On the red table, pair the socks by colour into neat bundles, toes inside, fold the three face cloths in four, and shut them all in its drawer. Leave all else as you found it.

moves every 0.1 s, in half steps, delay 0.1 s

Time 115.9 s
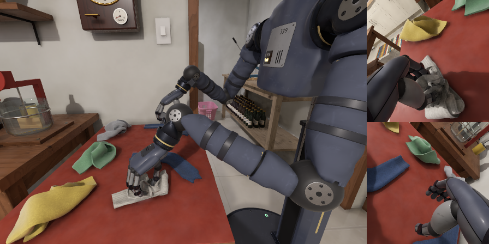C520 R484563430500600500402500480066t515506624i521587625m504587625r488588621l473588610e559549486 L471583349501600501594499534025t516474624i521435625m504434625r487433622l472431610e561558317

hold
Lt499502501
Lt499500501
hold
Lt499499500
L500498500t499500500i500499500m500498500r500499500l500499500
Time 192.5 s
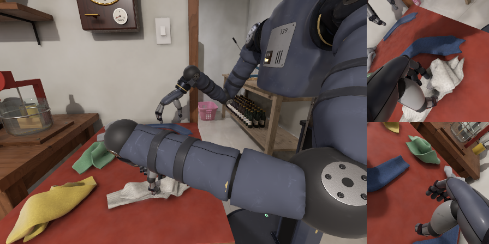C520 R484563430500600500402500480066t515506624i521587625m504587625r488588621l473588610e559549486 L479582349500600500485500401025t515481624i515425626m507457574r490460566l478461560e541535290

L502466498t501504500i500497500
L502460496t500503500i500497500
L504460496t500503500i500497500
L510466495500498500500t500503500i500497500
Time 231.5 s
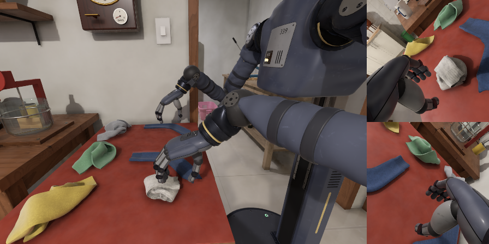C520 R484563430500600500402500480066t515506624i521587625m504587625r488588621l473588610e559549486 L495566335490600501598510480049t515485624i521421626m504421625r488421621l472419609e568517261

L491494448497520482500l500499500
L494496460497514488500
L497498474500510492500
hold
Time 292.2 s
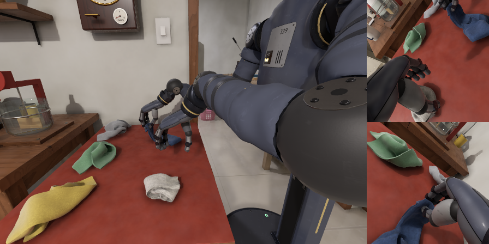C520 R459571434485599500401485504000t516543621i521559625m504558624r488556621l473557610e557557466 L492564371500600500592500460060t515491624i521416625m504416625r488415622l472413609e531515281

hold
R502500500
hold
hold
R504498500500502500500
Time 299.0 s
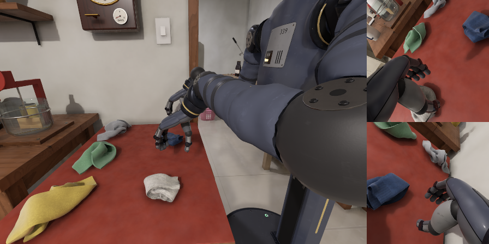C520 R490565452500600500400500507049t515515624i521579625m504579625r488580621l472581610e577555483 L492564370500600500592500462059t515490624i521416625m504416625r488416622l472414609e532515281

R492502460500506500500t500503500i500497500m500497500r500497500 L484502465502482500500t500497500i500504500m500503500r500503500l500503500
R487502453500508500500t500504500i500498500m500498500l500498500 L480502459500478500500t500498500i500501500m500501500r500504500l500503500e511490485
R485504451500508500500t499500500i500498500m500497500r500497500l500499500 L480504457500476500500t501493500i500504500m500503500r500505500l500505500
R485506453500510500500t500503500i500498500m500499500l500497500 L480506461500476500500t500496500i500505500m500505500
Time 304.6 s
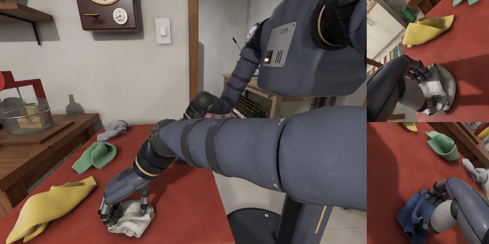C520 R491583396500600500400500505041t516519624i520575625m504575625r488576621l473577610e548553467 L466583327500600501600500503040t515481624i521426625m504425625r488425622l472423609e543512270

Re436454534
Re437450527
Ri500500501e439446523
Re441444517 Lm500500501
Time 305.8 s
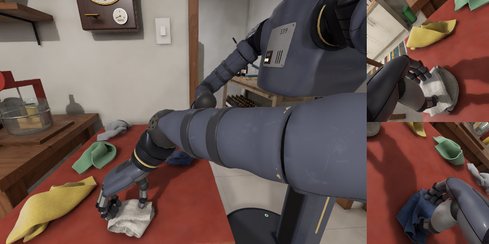C520 R493583387500600500400500499040t514520624i521574626m504575625r488576621l473577610e527538467 L466576327500600501600500503040t515481624i521426625m504425625r488425622l472423609e544509268

R515502447500490500500e492504458 L500470492500502500500
R513502447498490500500t502499500 L499472488
R513502445498488500500 L497474480500504500500
R511502445500488500500 L496472472500506500500
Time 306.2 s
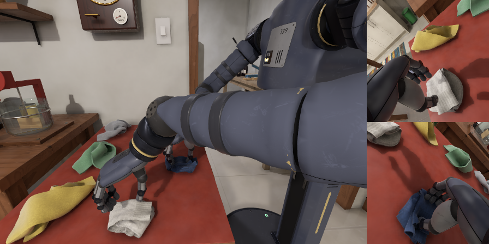C520 R496584376500600500400500492040t515519624i521574625m505575625r488576621l473577610e525539458 L466570325500600501600500501040t515481624i521426625m504425625r488425622l472423609e545506266

R511502445500490500500t502499501m499500500 L496472466500508500500e515468481
R511502447500490500500 L496476460500510500500
R511502447498490500500 L496476456500510500500
R511502445498488500500i500500501e496498458 L495478454500510498500
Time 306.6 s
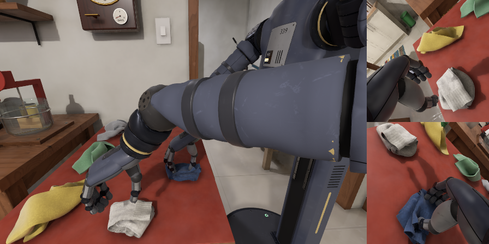C520 R498583366500600501401500484041t515519625i521574625m504574625r488576621l473577610e524539450 L465565317500600500600500495040t515481624i521426625m504425625r488425622l472423609e549500262

R509502445500488500500 L495480454500510500500
R509502445500490500500 L496482456500510500500
R509502445498490500500i500501500 L498484460500510500500
R509502445498490500500e498490456 L498486466500510500500
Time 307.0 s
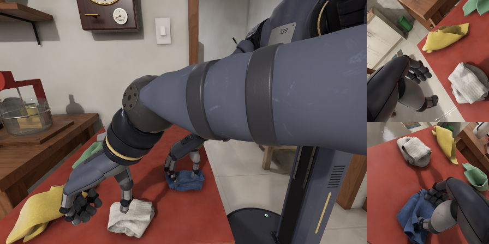C520 R499583355501600501403501477041t515519625i521574626m504574625r488576621l473577610e523539441 L464560308500600500599500488040t515481624i521426625m504425625r488425622l472423609e554496259

R507502448500490500500e492484456 L500488472500508500500
R507502446500490502500e497488454 L501490474500506500500
R507502446498490500500t501500500e504494456 L501492478500508500500
R507502446498492500500e508494456 L499492478500508500500
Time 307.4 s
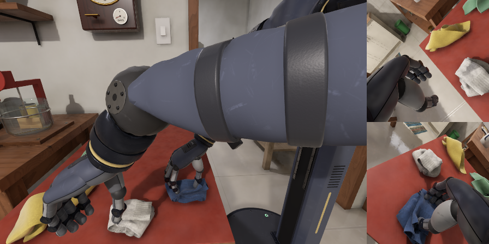C520 R501583344500600501405500470041t515519625i521575626m504574625r488576621l473577610e522536431 L464558302500600500598500482040t515481624i521426625m504425625r488425622l472423609e557494258

R507502448498492500500 L499494480500506500500
R505502454500492500500t501501500 L499496484500506500500
R504502462500494500500m501501501 L501498488
R503502474498496500500i501500500 L502500492500502500500
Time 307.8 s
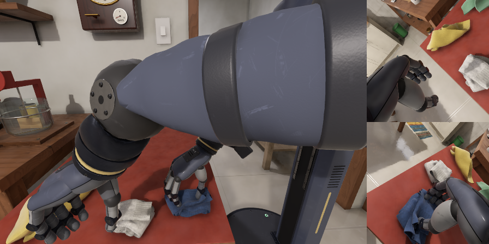C520 R501583334500600501406501465041t515519625i521575626m504574625r488576621l473577610e523534423 L464557298500600500597500477040t515481624i521426625m504425625r488425622l472423609e558493257

R503502486m501501500
R502502494 L500500498
hold
R502502496t502501499
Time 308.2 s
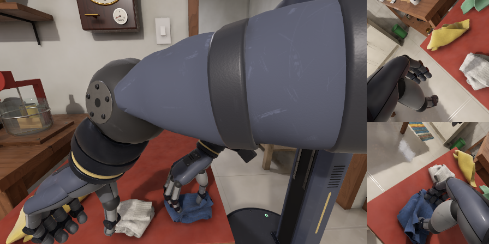C520 R501583332500600500407500464041t515519625i522574626m505575625r488576621l473577610e524534422 L464556297500600500597500476040t515481624i521426625m504425625r488425622l472423609e558493257

Rm499501500
R502498496i499500499
R502488498t501500500
R502472498m500500501
R502454498t500502500i500499500r500494500l500495500
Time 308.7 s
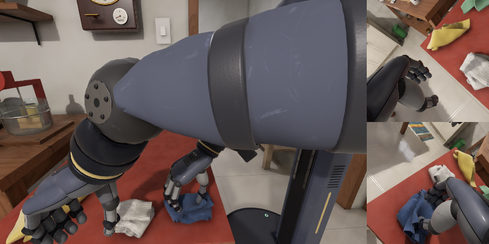C520 R502582332500600500407500464040t516520624i521574625m504575625r488576621l473577610e523533422 L464557297500600500597500476040t515481624i521426625m504425625r488425622l472423609e558493257

R502446500t500506499i500497500m500498499e484480497
R500450504t500510499i500494500m500497499l500495500
R495460514500502500500t499498501i500501501m500500499r500504500l500503500e480480509
R490468529500504500500m500501501e473476521
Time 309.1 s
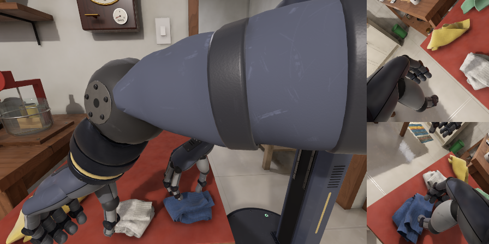C520 R502572332500600500407500464031t516526623i521570625m504573625r488570621l473572610e520530423 L464556297500600500597500476040t515481624i521426625m504425625r488425622l472423609e558493257

R482474545500506500500e470476536
R477478561500508500500e475486549
R472480574500510500500e475486561 L500500502
R470484580500512500500e478486569
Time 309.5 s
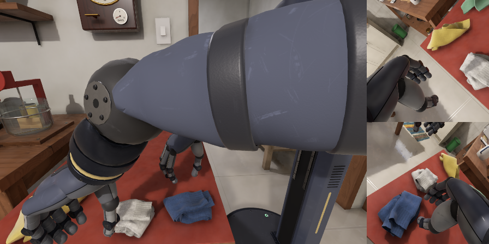C520 R498566343500600500405500469040t515520625i521574626m504575626r488575621l472576610e514526433 L464557297500600500597500476040t515481624i521426625m504425625r488425622l472423609e558493257

R469486584502512500500e484490573
R467490588502510500500e490494577
R469492586500510498500e494494576
R470494580500508498500
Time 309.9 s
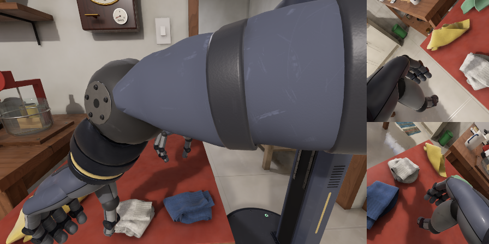C520 R491564361500600500403500477040t515520625i521574626m504575626r488575621l472576610e512524450 L464557297500600500597500476040t515481624i521426625m504425625r488425622l472423609e558493257

R472496574500506500500
R474500570500506500500
R476502569502506500500
R476500569502506500500e509488562
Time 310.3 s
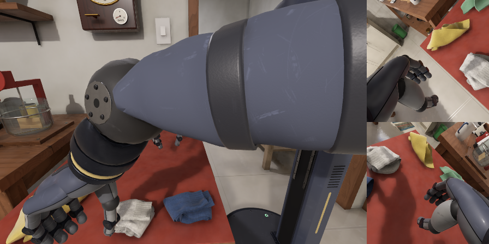C520 R485563376500600499402500482040t515520625i521574626m504575626r488575621l472576610e513523464 L464557297500600500597500476040t515481624i521426625m504425625r488425622l472423609e558493257

R476500567e509484562
R474500568500504500500
R474500570500504500500
R474500570500504500500
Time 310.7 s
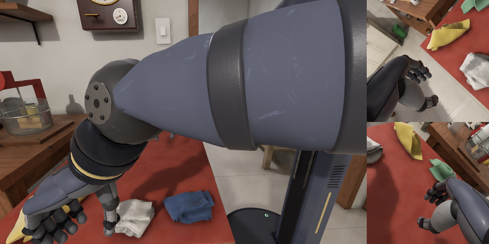C520 R480563391500600500401500485040t515520625i521574626m504575626r488575621l472576610e516520477 L464557297500600500597500476040t515481624i521426625m504425625r488425622l472423609e558493257

R476500567500504500500
R502500502500500500500
hold
L500500502
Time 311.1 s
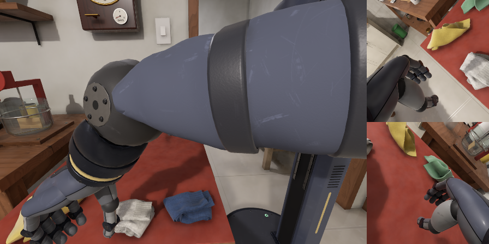C520 R479563394500600500401500485040t515520625i521574626m504575626r488575621l472576610e517520478 L464557297500600500597500476040t515481624i521426625m504425625r488425622l472423609e558493257

hold
hold
hold
Re518532493
R500498500e537566484
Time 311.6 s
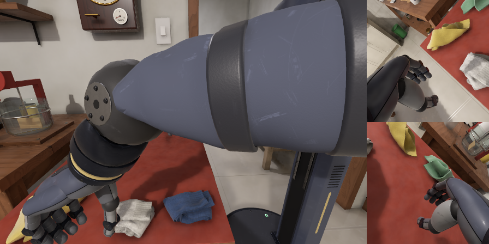C520 R479563394500600500401500485040t515520625i521574626m504575626r488575621l472576610e518523478 L464557297500600500597500476040t515481624i521426625m504425625r488425622l472423609e558493257

Re547578475 L500498502
Re550576469
Re552572463
Re554568457 L502500498
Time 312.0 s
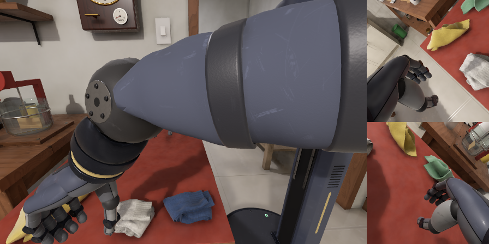C520 R479563394500600500401500485040t515520625i521574626m504575626r488575621l472576610e529539471 L464557298500600500597500476040t515481624i521426625m504425625r488425622l472423609e558493257

Re555564451
Re559560445 L500500500
Re561554439
Re560546433 L498500502
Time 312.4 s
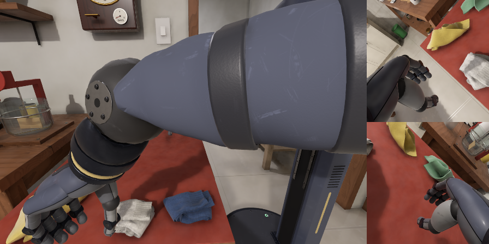C520 R479563394500600500401500485040t515520625i521574626m504575626r488575621l472576610e541551460 L464557297500600500597500476040t515481624i521426625m504425625r488425622l472423609e558493257

Re549534443
hold
R500500502
hold
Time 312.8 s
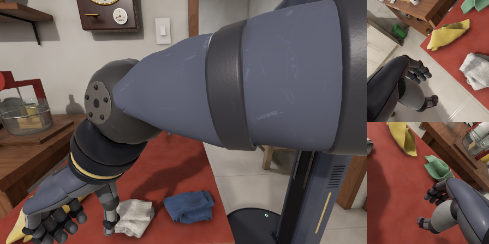C520 R479563394500600500401500485040t515520625i521574626m504575626r488575621l472576610e547555452 L464557298500600500597500476040t515481624i521426625m504425625r488425622l472423609e558493257

hold
R500500504 L498500506m500501500
R501500510e495496518 L495500514500502500500t500499500m500501500r500501500
R501500520e490490537 L488500531t500495500i500502500
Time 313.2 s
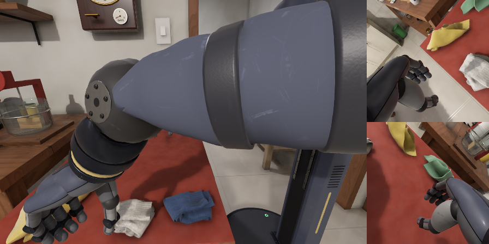C520 R479563395500600500401500485040t515520625i521574626m504575626r488575621l472576610e546555454 L464557299500600500597500476040t515480624i521426625m504426625r488425622l472423609e557493257

R500498532e489486549 L480500545500504500500t500499500i500500501r500501500l500501500
R500500540500502500500e497492546 L475500559500504500500t500495500i500502500m500502500
R500500544 L471502564500504500500t500501500i500501500m499500500r500502500l501502500
R502500544500502500500 L472502566500504500500m500502500
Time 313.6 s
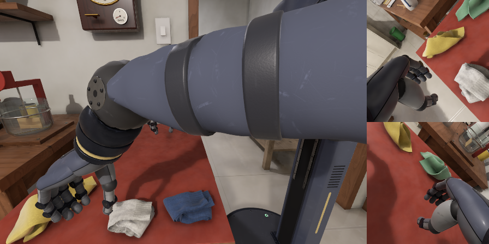C520 R479563403500600500401500486040t515520625i521574626m504575626r488575621l472576610e546553463 L459557310500600500596500473034t515477624i521428625m504427625r488426622l472424609e549496261

R502498542500502500500 L471502564500506500500t500501500i500501500l500502500
R502500542 L471504564l500501500
R502498544500502500500 L470504566500504502500r500501500l500501500
R504500544 L472506566500506502500m500501500
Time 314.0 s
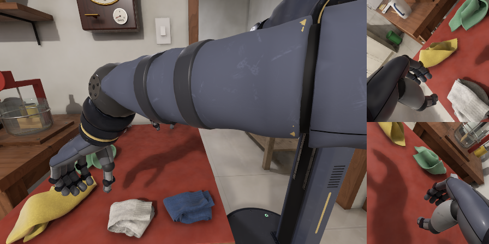C520 R480563412500600500401500488040t515520625i521574626m504575626r488575621l472576610e549553470 L453558324500600500595500470035t515478624i521429625m504428625r488428622l472426609e539500268

R504500542500504500500 L471506564m499500500l500501500
R504500540 L471506564500504500500t500499500i500501500m500501500e454510541
R504500540 L471506562500506500500r500501500e452502543
R504500540500502498500 L471508562500506500500t500495499i500503499e458506542
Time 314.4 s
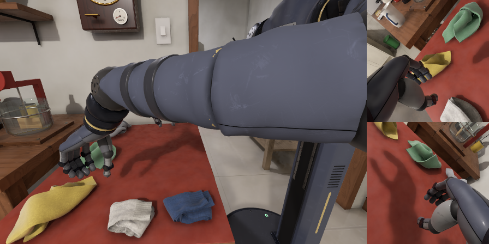C520 R481563421499600500401499489040t515520625i521574626m504575626r488575621l472576610e553552477 L446559338500600500594500466033t515477624i521429625m504429625r488429622l472427609e530502276

R504500540500504498500 L471508564500504500500t500499500i500501500m500501500
R504500542502504500500 L469510564500504502500
R504498540 L468510566500506504500i500499500l500501500
R506500540504504500500 L466512570500506504500
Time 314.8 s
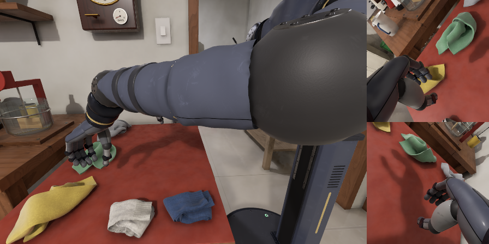C520 R482563429500600500400500492040t515520625i521574626m504575626r488575621l472576610e556551481 L441561350500600500593500463031t515476624i521430625m504430625r488429622l472427609e523504284

R506500542504504500500 L466514572502506504500
R506500540506504502500 L464518572502506504500
R508500540506504502500 L466520570502506504500i500499500r500501500
R508500538506504500500 L468522566502506506500t501495499i500501500m500501500e471508564
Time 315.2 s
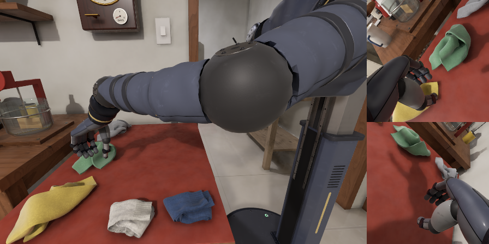C520 R483563438499600504400500495040t515520625i521574626m504575626r488575621l472576610e561549488 L432565367498600502591503458031t515476624i521430625m504430625r488430622l472428609e514508301

R508500536506504500500 L469524562502506506500t500499500
R508500534506504500500 L471526554t500496499i500501500
R508500532 L477532547500502504500t500502500
R508498528502502500500 L482534537500502504500
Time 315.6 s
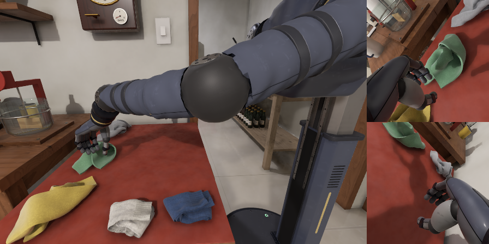C520 R485563446500600508400500497040t515520625i521574626m504575626r488575621l472576610e564547493 L426571379495600503589506456027t515473624i521431625m504431625r488430622l472428609e510510314

R509500524 L487540527t500503501
R507500518 L491546517
R507500514 L495550510
R504500508 L496540506
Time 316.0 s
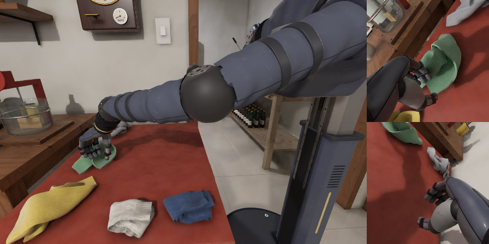C520 R487563450500600508400500498040t515520625i521574626m504575626r488575621l472576610e567546496 L424580383494600503589506455030t515476625i521431625m504431625r488430622l472428609e510515323

R502500504 L498526504
hold
L500502498
hold
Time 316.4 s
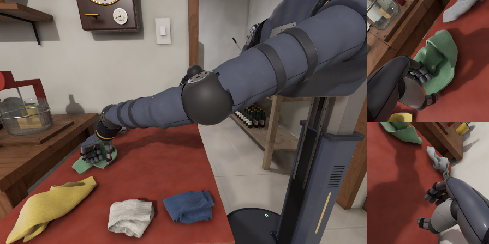C520 R487563450500600508400500498040t515520625i521574626m504575626r488575621l472576610e567545496 L424584384494600503589507455030t515476625i521431625m504431625r488430622l472428609e511516325

hold
L500500500
L500504500
L500506500
L500508500
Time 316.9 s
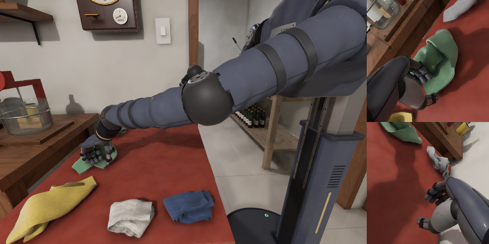C520 R487563450500600508400500498040t515520625i521574626m504575626r488575621l472576610e567545496 L424584384494600503589507455030t515476625i521431625m504431625r488430622l472428609e511516325

L500508502
L500510502
L500510500
L500510500
